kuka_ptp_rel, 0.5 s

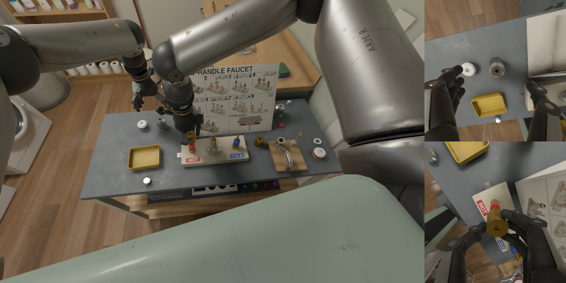R joints 110 12 -115 108 -67 10 -149, 472 -35 160, 4 -3 -100, 88 -47 6, 32, tips 0 -23 145, 23 18 145, 0 27 147, -23 15 144. L joints 103 1 -130 56 -62 32 -148, 673 83 142, 1 0 -100, -44 -90 0, 115, tips 0 68 145, 23 -65 147, 0 -65 147, -23 -65 147. Torso joints 758. Base. Head -16 58. Camera 123 -19 670, 51 -15 -85, -27 -96 0

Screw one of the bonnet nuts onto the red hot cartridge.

R: PTP_REL {A1 -3.20, A2 -2.06, A3 -2.14, A4 -1.97, A5 1.34, A6 -3.55, A7 -0.29}
R: GRIP(17.0)
L: PTP_REL {A1 0.03, A2 0.08, A3 0.05, A4 0.14, A5 0.01, A6 -0.08, A7 0.03}
L: GRIP(81.8)
L: SET_thumb({thumb_x 0.0, thumb_y -10.5, thumb_z 0.7})
L: SET_index({index_x 0.0, index_y 17.3, index_z -0.1})
L: SET_middle({middle_x 0.0, middle_y 18.0, middle_z -0.2})
L: SET_ring({ring_x 0.0, ring_y 17.3, ring_z -0.1})
